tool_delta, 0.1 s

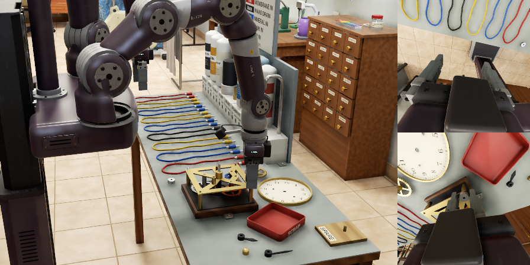R 147 625 1182, 0 100 -1, -5 -1 -100, 28. L -196 476 1610, 0 100 -1, 29 -1 -96, 94. Base. Camera 711, 0 38 93, 100 -1 0

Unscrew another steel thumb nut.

R500500501500500558500 L500500500 B500500500
